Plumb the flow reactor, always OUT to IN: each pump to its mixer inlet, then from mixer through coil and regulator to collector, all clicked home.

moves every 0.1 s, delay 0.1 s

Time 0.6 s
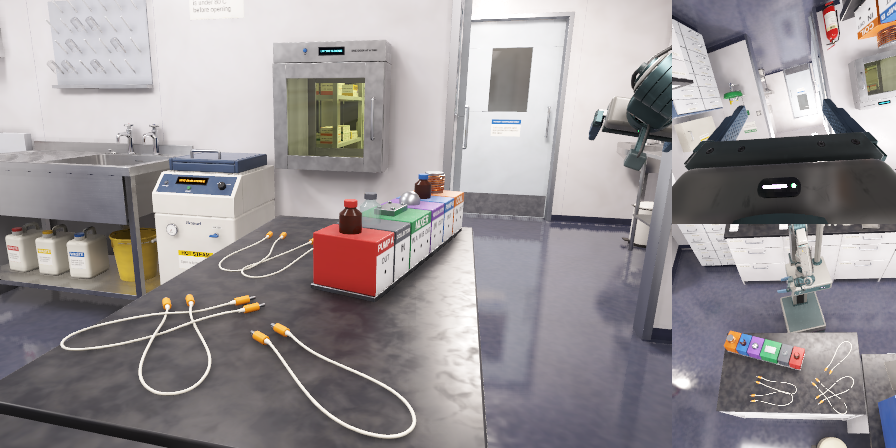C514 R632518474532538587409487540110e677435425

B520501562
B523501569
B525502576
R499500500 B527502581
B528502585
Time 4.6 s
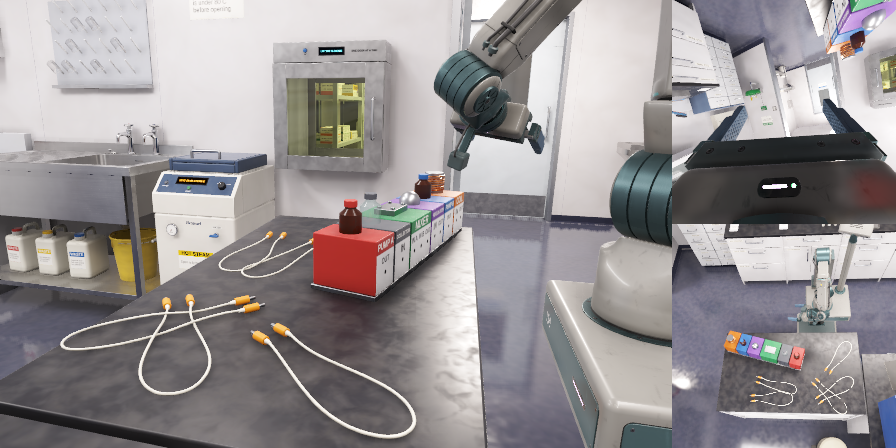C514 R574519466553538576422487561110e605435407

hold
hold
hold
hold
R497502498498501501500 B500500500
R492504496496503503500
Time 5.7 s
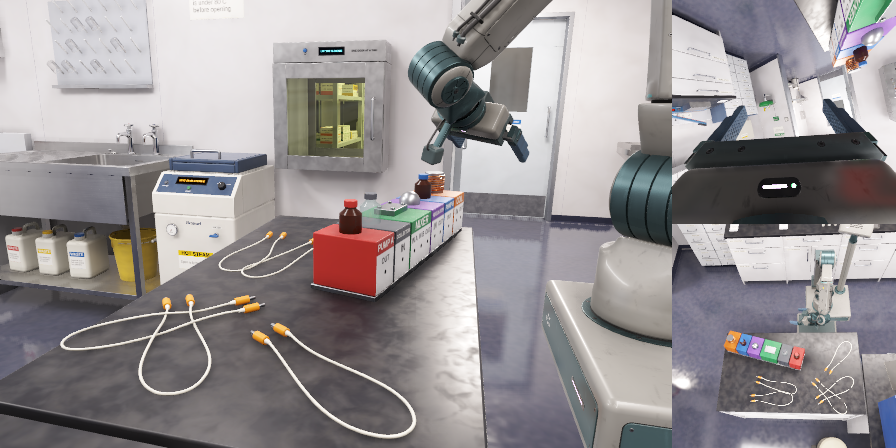C514 R566522462556551565430487570110e596435402

R470515485490511514500
R470515485491511515500
R470515485492512516460
R470515485493512516460
R471515486494512516460
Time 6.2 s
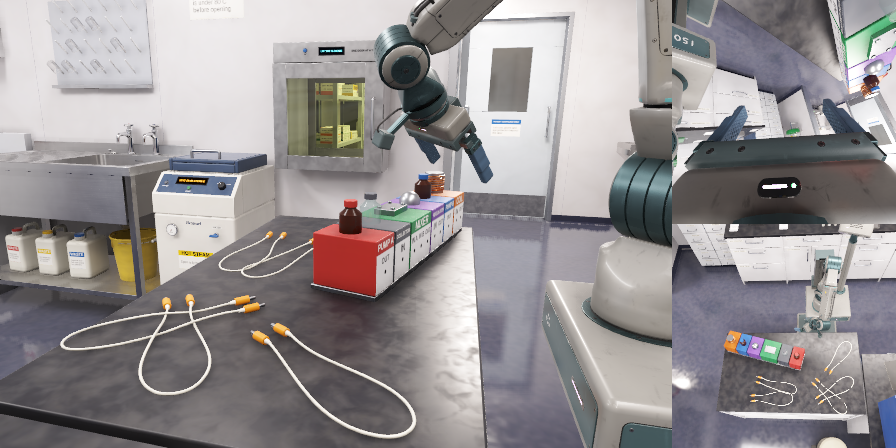C514 R551530455551574544450484585110e585436397

R472515486495512516460
R472514486495512516462
R472514486496512516500
R472514486497512516500
R472514487497513516500
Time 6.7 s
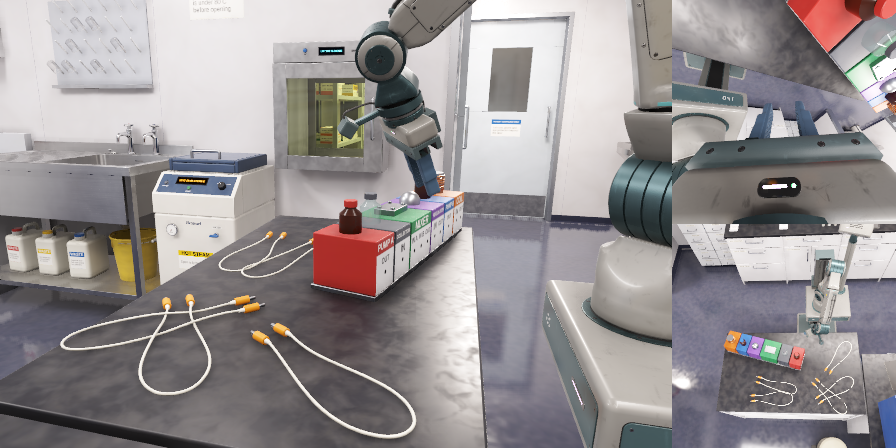C514 R536537448536589527474482595032e579438395

R472514487498513516500
R472514487498513516500
R473514487498512517500
R474513488498512517500
R474513488499513517500
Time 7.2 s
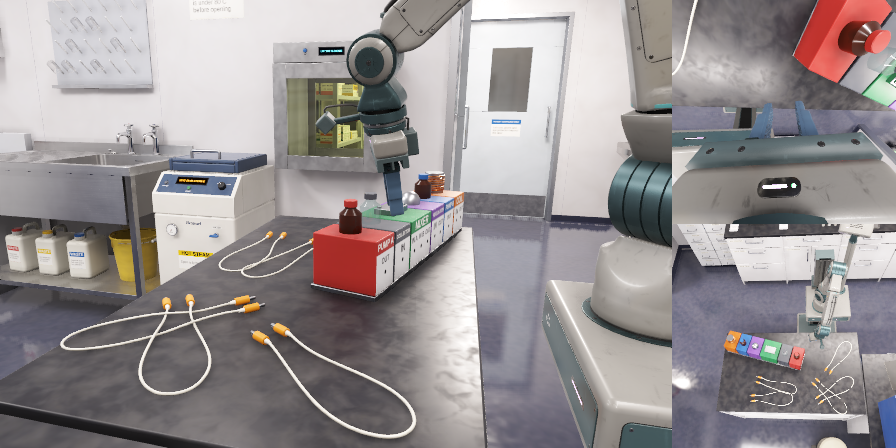C514 R522544441516597518501481598032e576438394

R474514487500513516500e496501493
R473514487500512516500e495502492
R473514488500512517500e495502493
R474514489501512517500e495502493
R474514489501511517500e492503491
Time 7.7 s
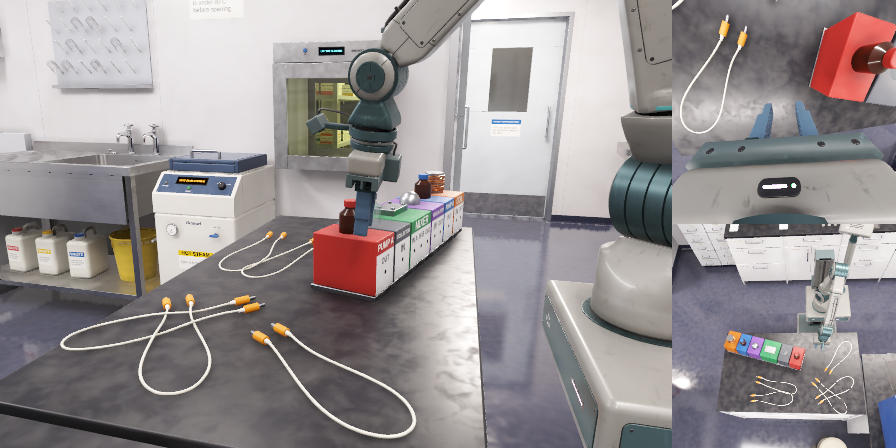C514 R509551435491598517527486595032e574439392

R474515487502511517500
R473515488503512517500
R474515488504512517500
R473516487505511517500
R473517487505511516500
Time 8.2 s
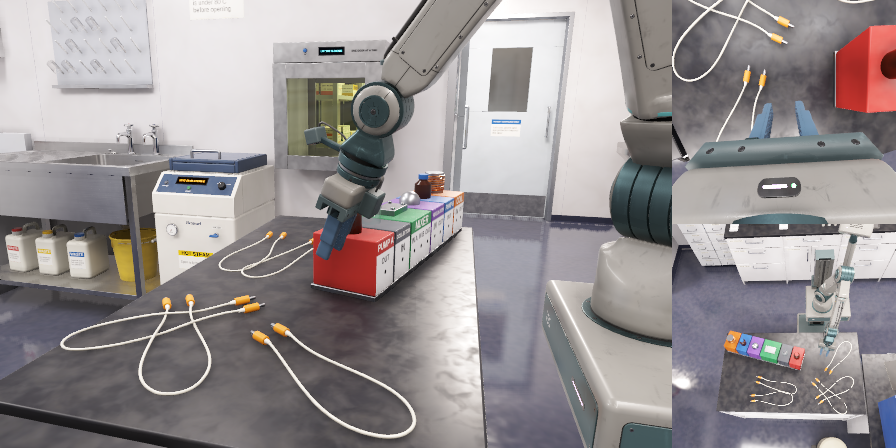C514 R496559429468591526550493587032e568442384

R473519487506512515500
R474520488507512515500
R476524488508511513500
R479526489507510511500
R486524493505507507500
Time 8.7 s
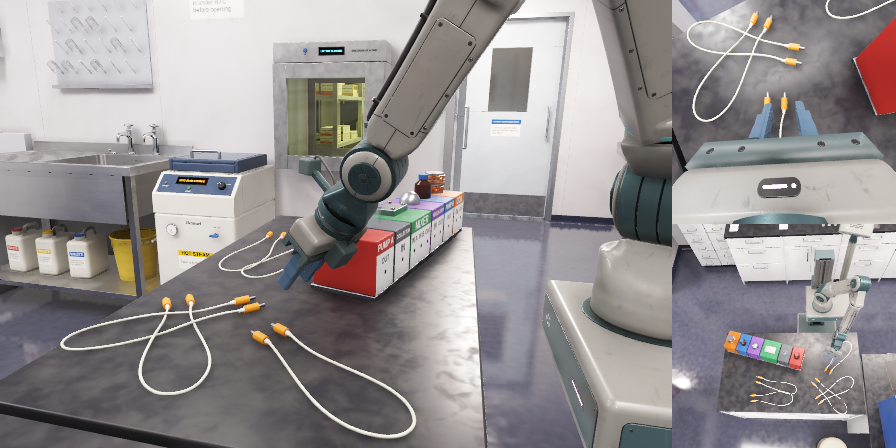C514 R482569423453577544567499574032e554456362

R493519496
R498511499501501501500
hold
hold
hold
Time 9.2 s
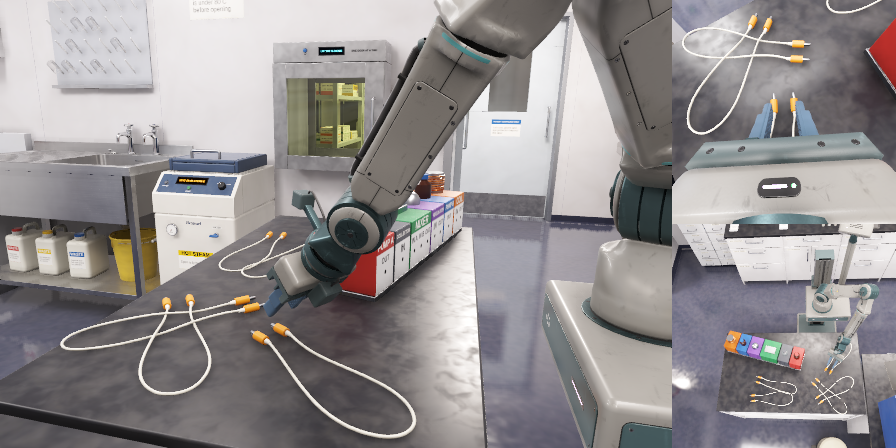C514 R478577421452571551572499569032e547468351

R501500501
R501502502
R501506505
R500511510499501500500
R500517514
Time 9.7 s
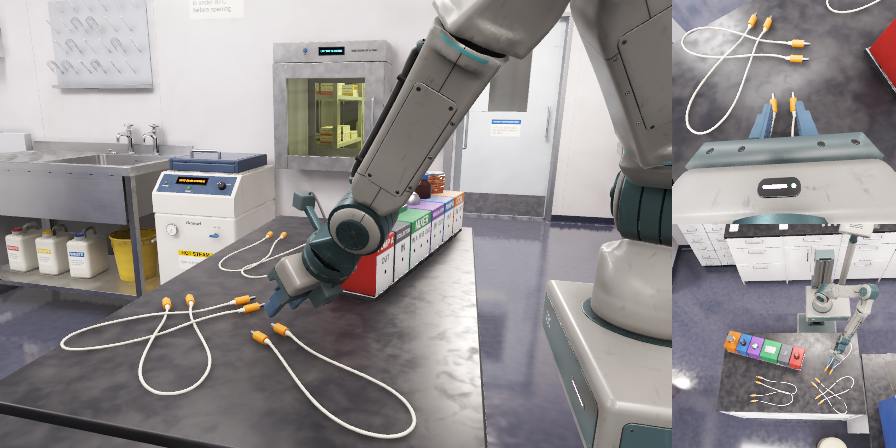C514 R479578422451571551572500569032e546468352

R500519514
R501518511500501500500
R501514507
R500513504
R500512503
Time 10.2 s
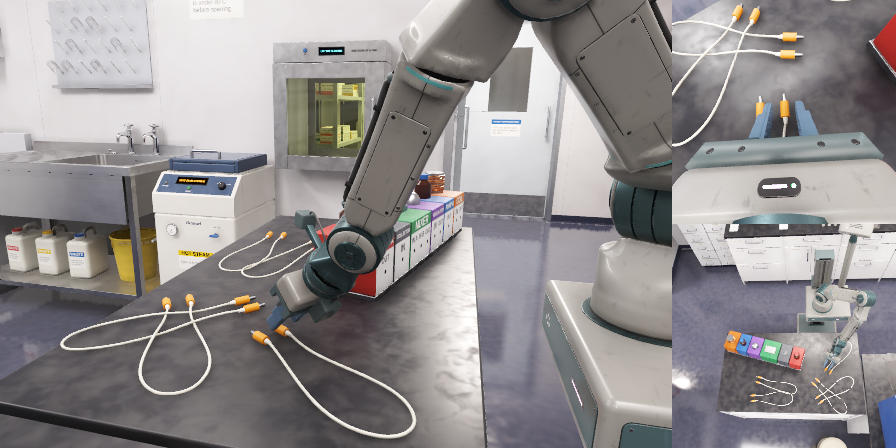C514 R479586428452571551573500568032e538471358

R499512502
R499508501
R500504501
hold
hold
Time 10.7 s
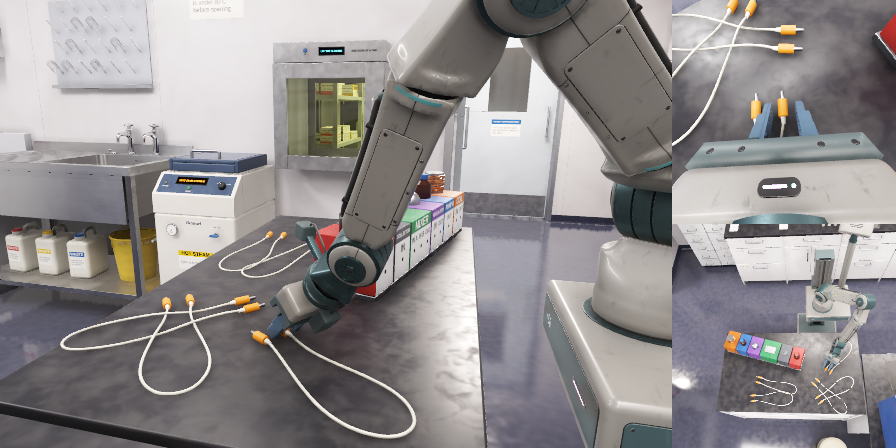C514 R478589428452571551573500568032e535474359

R499503501
R499501501499500500468
hold
hold
hold
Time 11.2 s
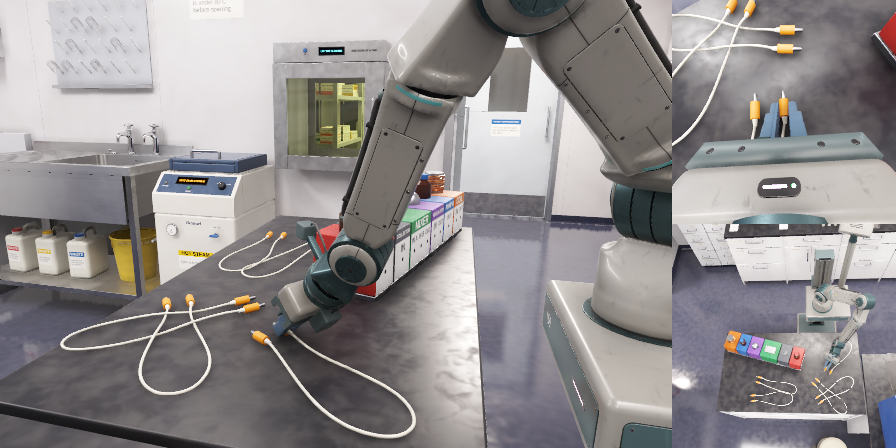C514 R479589429452571551573501568013e535474360

R500500499
R500494500
R502486500499499500500
R507473502498498499500
R513464503497497498500
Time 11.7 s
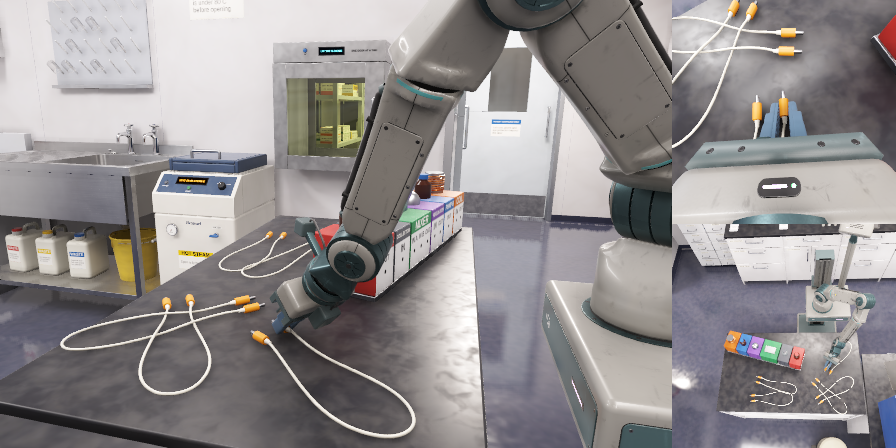C514 R478587429452572551573501568013e537472360

R519456504494495496500
R525453505492493495500
R529452507490490494500
R530454508489488493500
R530457508489487492500
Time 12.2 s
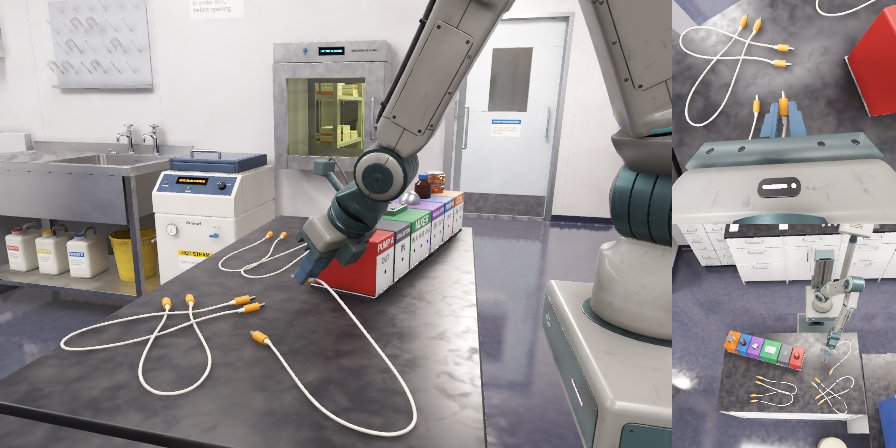C514 R489566430452580537565504576013e558448378

R530458509489486492500
R531459510490485493500
R532458511490483493500
R534460514491483493500
R535464518492483494500
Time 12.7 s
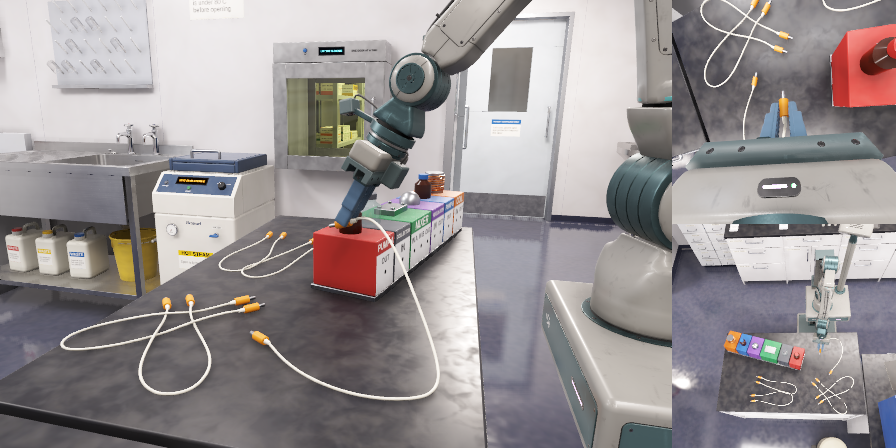C514 R504546435457590511546512588013e590436401

R536469526494485495500
R537474532496487497500e521500505
R537483538498490499500e513500506
R535491541500492500500e505500506
R534499545501495502500
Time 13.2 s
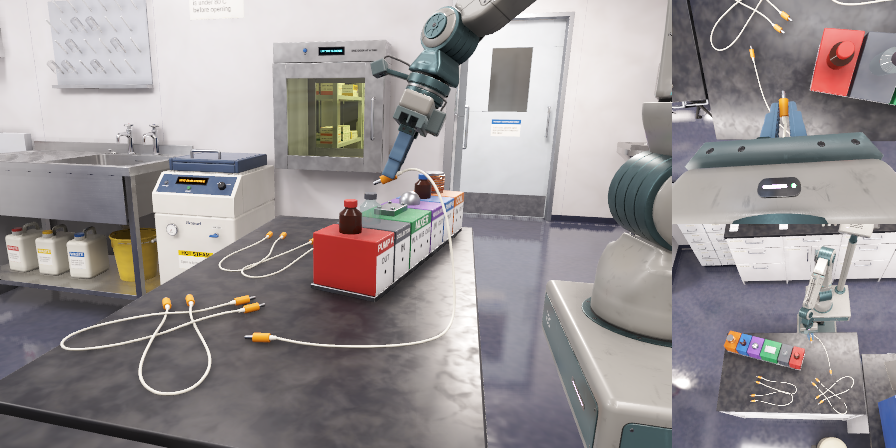C514 R522531448462592492524518595013e604435403

R532506546502498504500
R531513547504501507500
R529518545506504508500
R528525542507506508500
R526531540507508508500
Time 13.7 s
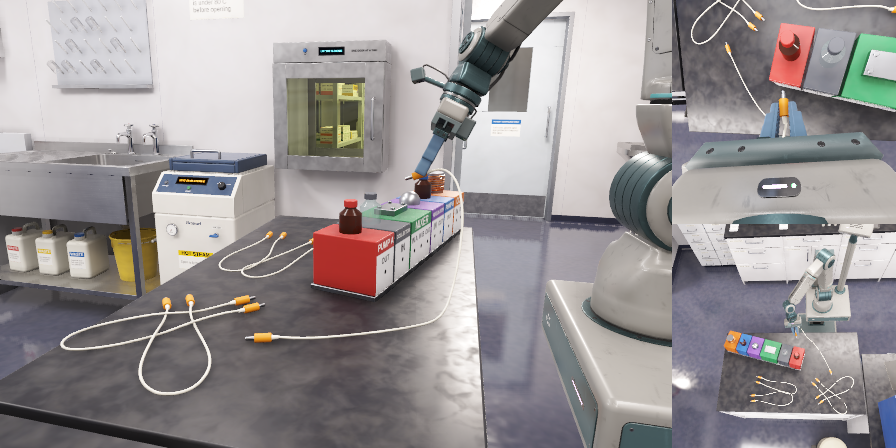C514 R538534470454589495520516597013e598435406

R525536538508510508500
R524539535508512508500
R523542531509512508500
R521545528509512508500
R519548526508511506500e462530552
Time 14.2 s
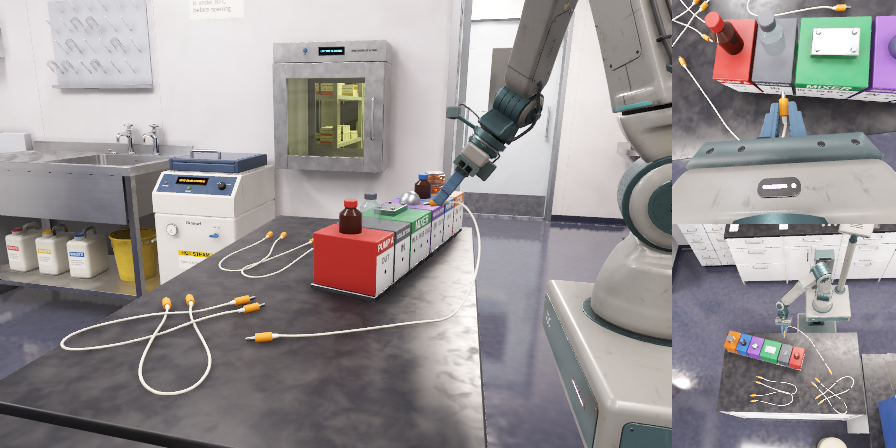C514 R551552488443581515536507593013e578440420

R517548523507509505500e459539555
R512546520506506505500e463543553
R507541517505504504500
R502530513503503503500
R497519508
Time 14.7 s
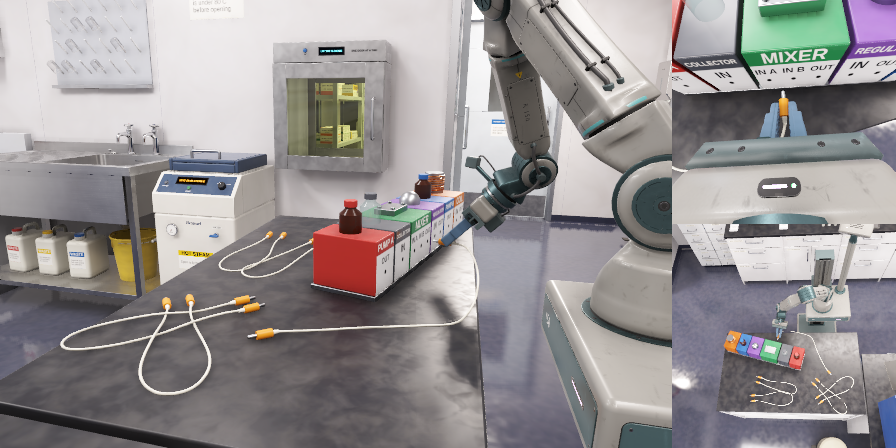C514 R558575499439573532548501588013e561459446

R496508503
R498503501
R500500500
hold
hold
R498497504
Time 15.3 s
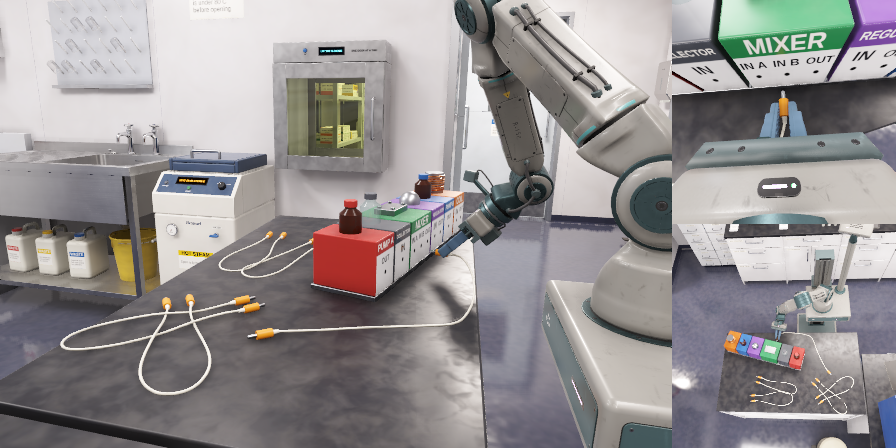C514 R558580501439572534549501587013e558464450

R495494509
R492494510
R491495509
R490498507
R491499506
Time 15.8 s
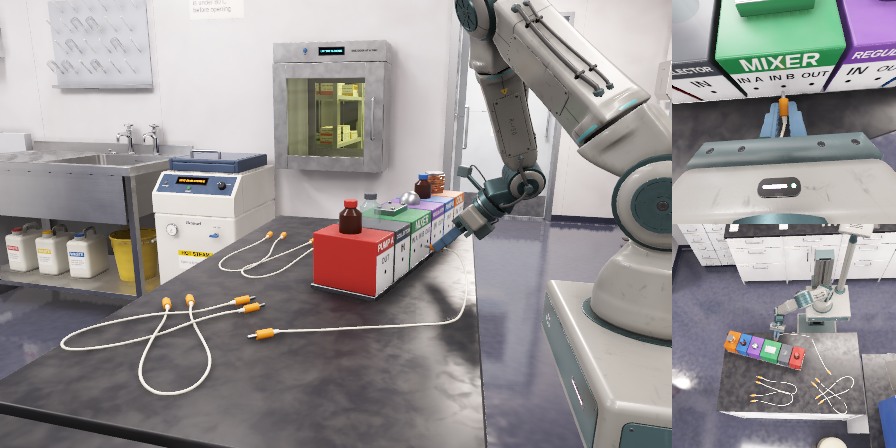C514 R555578505439572534549501587013e558463449

R491500504501500501500
R492499504
hold
R495498503
hold
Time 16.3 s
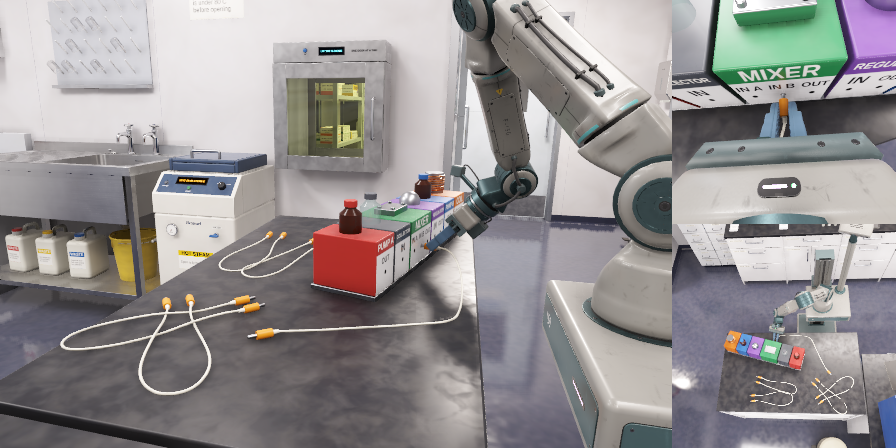C514 R552579507439572534549501587013e556464448

hold
R492498504
R489497506502500502500
R486497507502499503500
R483497509502499504500
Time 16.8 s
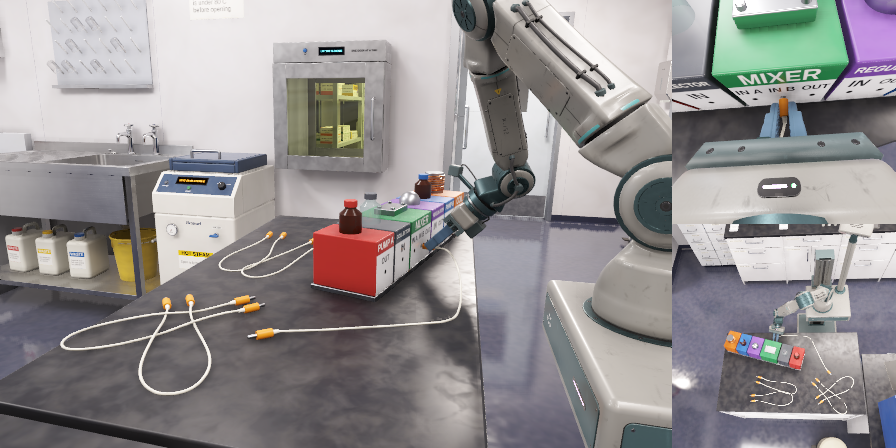C514 R551579507440572534549500587013e556464448

R483497509
hold
hold
R495498502502499502500
R502499498501499501500
R503499497500499500500
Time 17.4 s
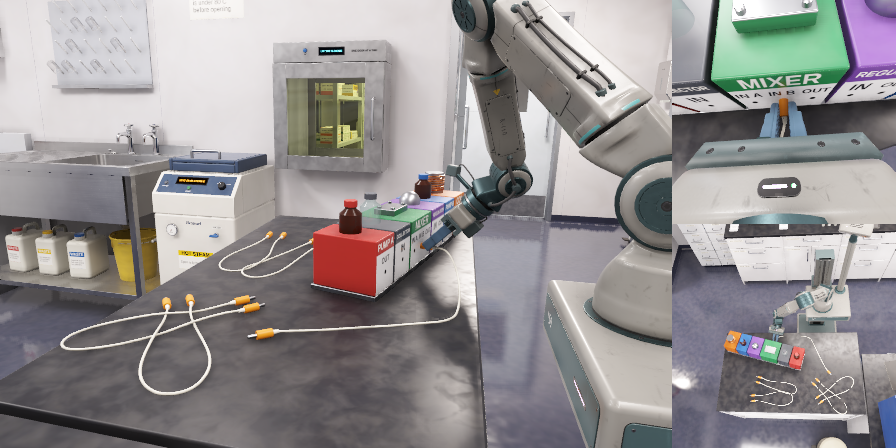C514 R550579508439572534549501587013e556464448

R503499497500500500500
hold
R502499497
hold
R502499497499499500514
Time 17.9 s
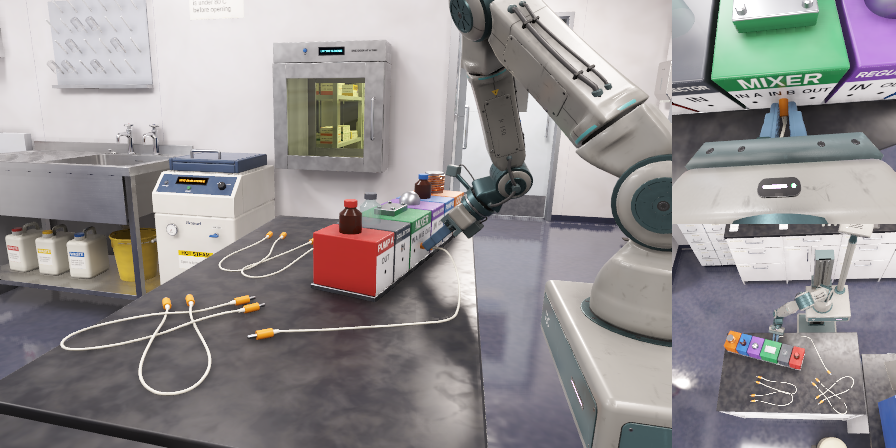C514 R550579508439572534549500587013e556464448

hold
hold
hold
R502498499
R506493495
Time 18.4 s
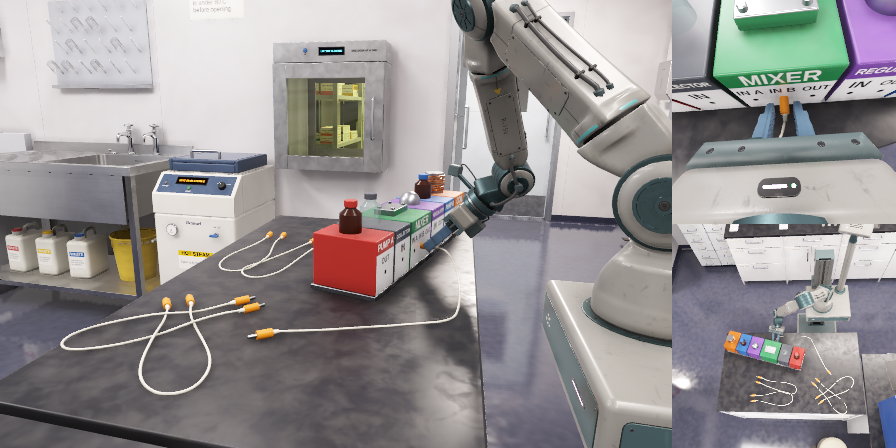C514 R551578507439572533549501587027e556464448

R510485488501498500500
R512476479501496501500
R504470470501492502500
R489469463500488503500
R473473460500485503500
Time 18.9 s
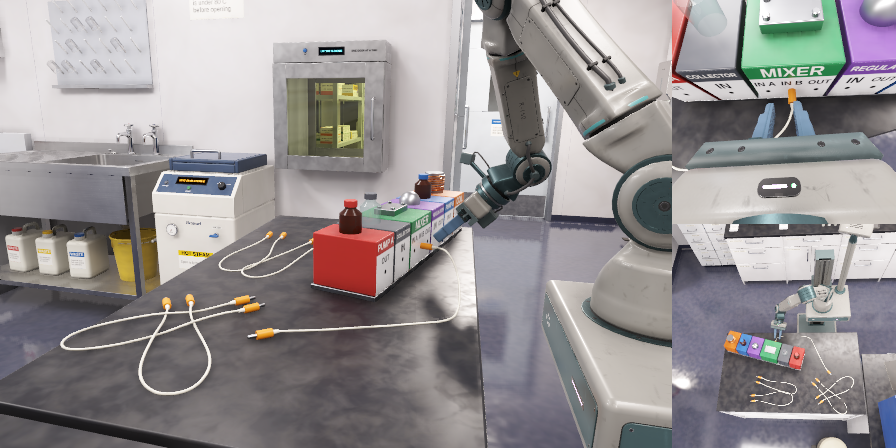C514 R555570500437571531544500590027e563455442

R464477459500483504500
R461481460500483505506
R459483461500484506500
R457487461500484505500
R456490461500485504500
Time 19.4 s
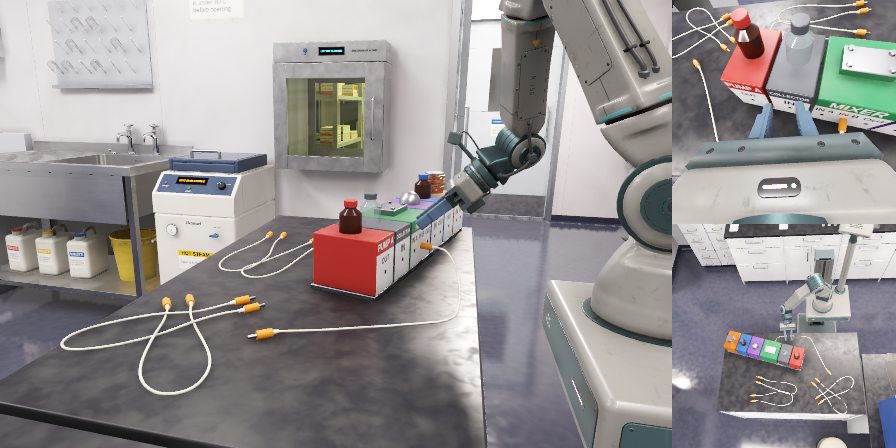C514 R538559480426566512518502598033e569446427

R456493462500486503500
R456495462500487502500
R455498461500487500500
R455501461500487499500
R456505461501488498500
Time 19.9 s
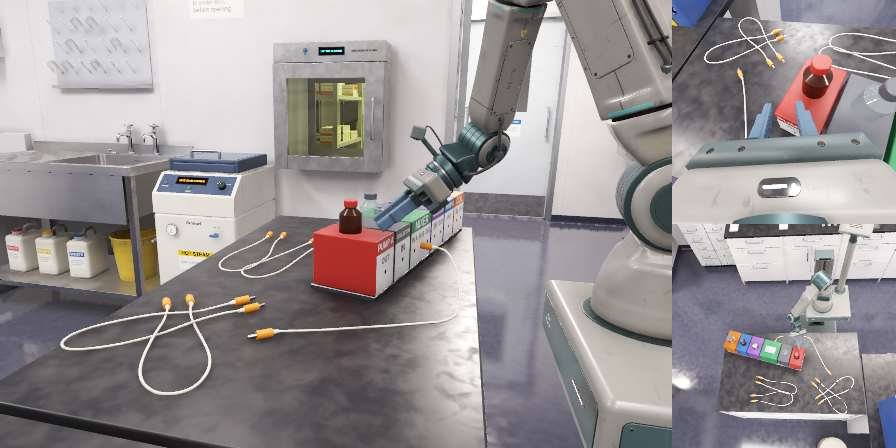C514 R516555460422563494494502600033e568444419

R457508461501488497500
R457511461502488496500e477508485
R457514462502488496500
R457517463502488496500
R458520464502489497500
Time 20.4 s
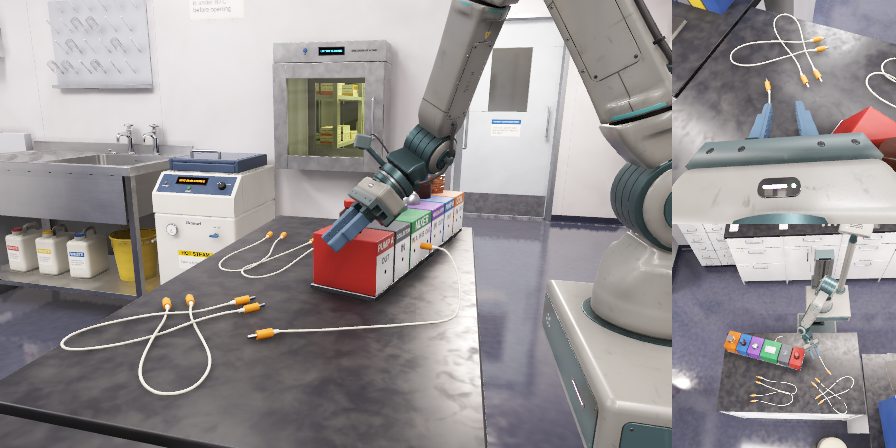C514 R494560441429567479473501596033e558446411

R462523467502489498500
R468527471501491499500
R477527480501493499500
R488523490
R496515497
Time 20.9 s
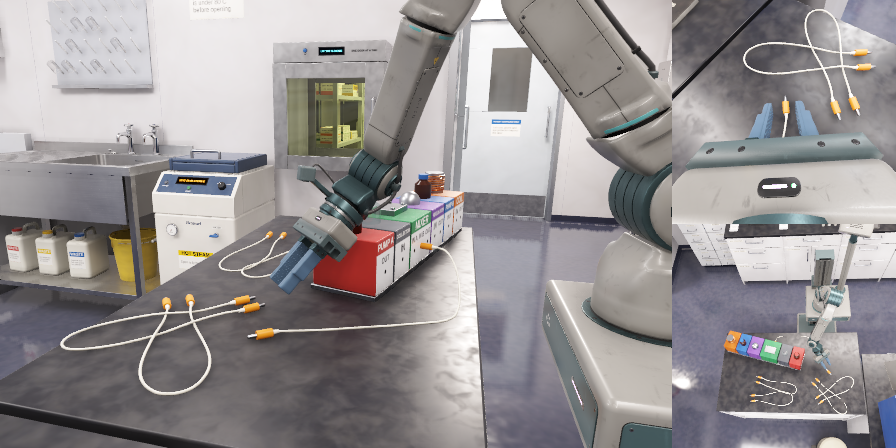C514 R476572426436571469457500590033e543456408

hold
R500501500500499500500
hold
hold
R498507500500501500500
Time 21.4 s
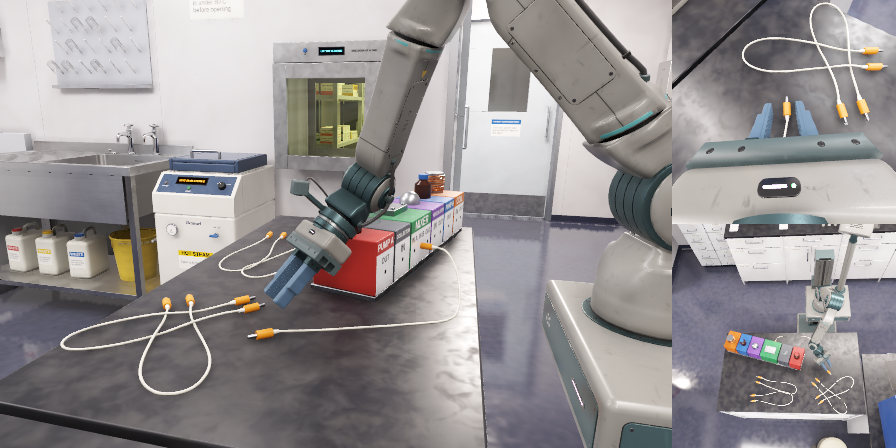C514 R475576425437571469455500589033e540459408

R496514499500502500500
R494521499499502500500
R494523499499502500500
R495522500500502500500
R496518499
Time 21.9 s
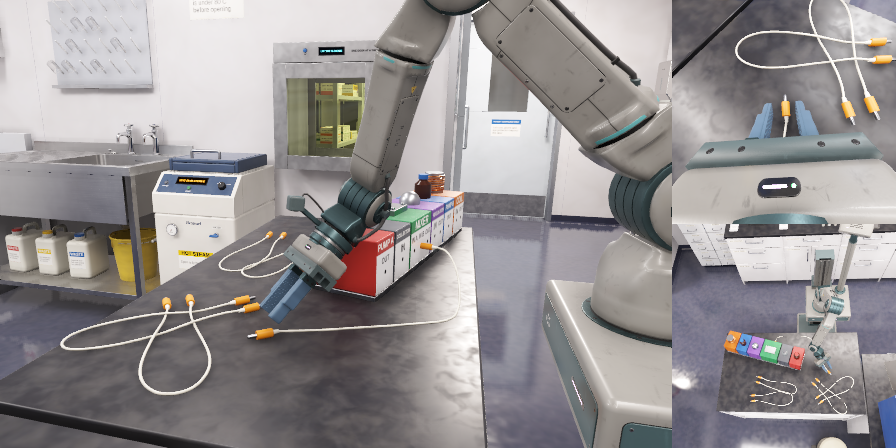C514 R473583425436571470457500590033e534464409

R498514498
R499513499
hold
R500503500
hold
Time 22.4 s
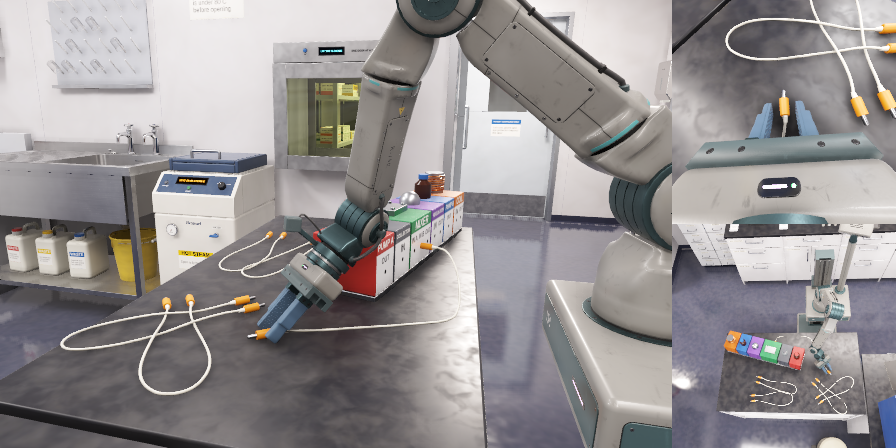C514 R472590424436571470458500591033e530469409

hold
R500502500
R500501500500500500468
hold
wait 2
R499500501
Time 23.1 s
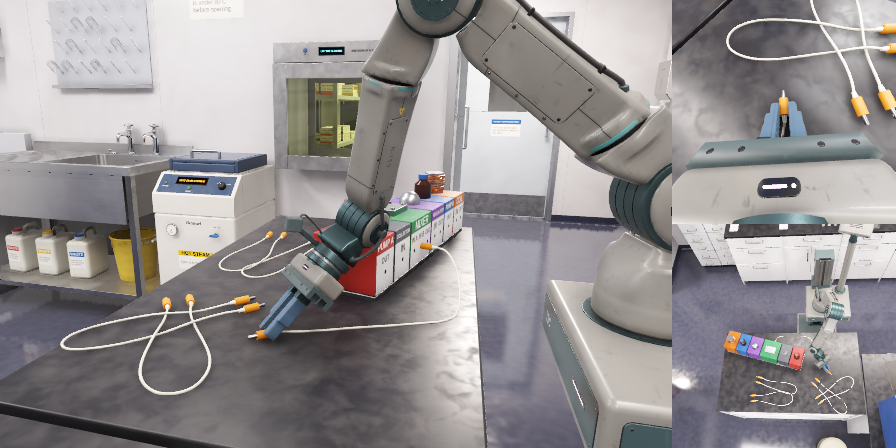C514 R472590424436570470458500591013e530469409

R501494501
R505487502
R516477503501499499500
R527471505501498498500
R539469508501498496500
R547472511501498495500
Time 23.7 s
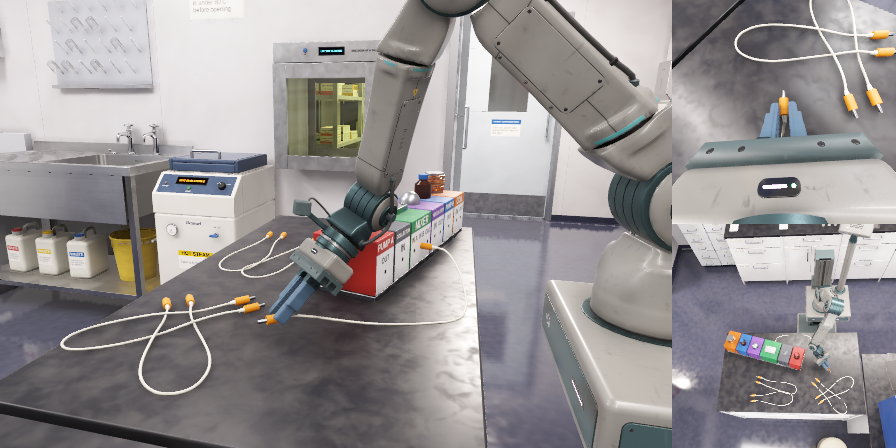C514 R478582425437572470457500590013e537462409

R551476514501499494500
R552479517501499493500
R552481520502500491500
R552483524503501490500
R551486527503502490500
